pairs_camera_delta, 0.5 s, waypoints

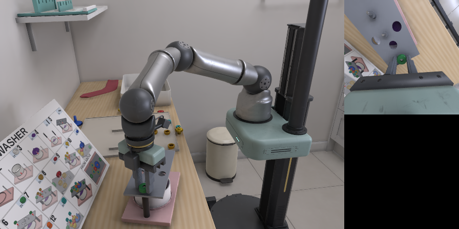R -72 182 680, 3 90 42, 83 22 -52, 26. Base. Camera 1372, -3 -91 -42

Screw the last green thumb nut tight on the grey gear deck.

position x=+0 y=+1 z=+0 rotation rx=+1.0 ry=+34.1 rz=+16.0 grip=-10 | base forward=+0 left=+0 turn_left=+0.0
